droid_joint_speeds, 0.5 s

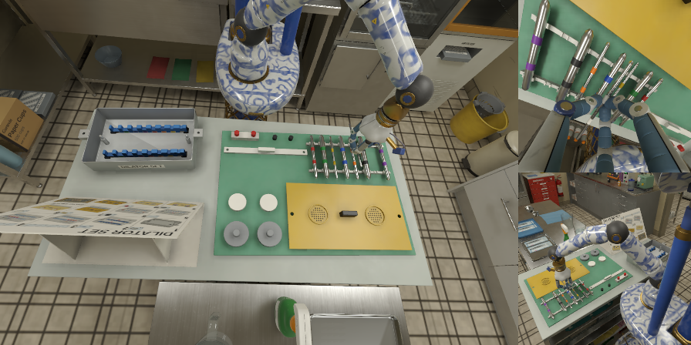R joints -51 36 -5 86 0 61 135, 413 364 105, 0 -8 -100, 4 -100 8, 2, tips 0 -12 147, 6 4 146, -7 5 145. Torso joints 582. Base. Camera 811 1 732, -42 7 -91, -2 100 8

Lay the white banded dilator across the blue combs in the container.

[0.28, -0.44, -0.07, 0.73, 0.01, -0.34, -0.39, 1.00, 0.000, 0.000, 0.000, 0.002, -0.001, 0.000, -0.002, -0.001, 0.000, 0.000, 0.000, 0.000, 0.000]
